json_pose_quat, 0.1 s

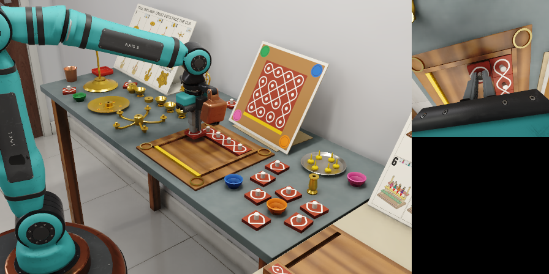R 552 -97 48, 0 0 -100, 99 14 0, 11. Camera -83 -1249 703, 45 76 -46, 86 -51 0
{"arm": {"position": [0.552, -0.097, 0.048], "rotation": [0.000, -0.656, -0.755, -0.001], "gripper": 0.011}}

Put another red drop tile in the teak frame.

{"arm": {"position": [0.551, -0.097, 0.047], "gripper": 0.000}}
